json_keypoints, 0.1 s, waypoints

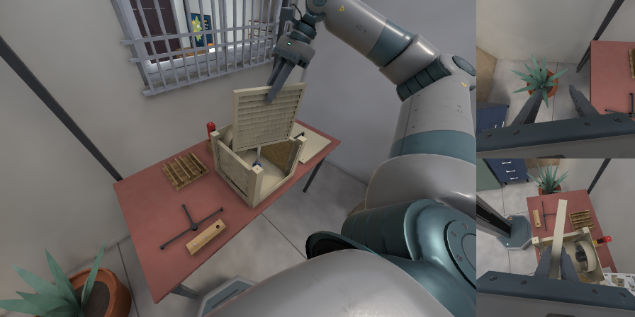R 545 -377 533, 7 44 -89, 99 -15 0, 20. L 460 484 374, 38 17 -91, 42 -91 0, 69. Base. Camera 123 -38 777, 61 -33 -72, -47 -88 0
{"right": {"points": [537.2, -430.4, 639.9, 525.7, -374.3, 532.6, 565.1, -380.3, 532.6]}, "left": {"points": [413.6, 463.3, 482.7, 478.3, 443.7, 374.1, 441.1, 524.6, 373.8]}, "base": [0.0, 0.0, 0.000]}

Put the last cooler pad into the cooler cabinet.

{"right": {"points": [490.9, -498.2, 631.2, 470.6, -446.9, 524.2, 490.3, -442.9, 524.2]}, "left": {"points": [413.7, 462.5, 482.5, 478.2, 443.8, 373.5, 441.0, 524.7, 374.0]}, "base": [-0.1, -0.2, 0.000]}
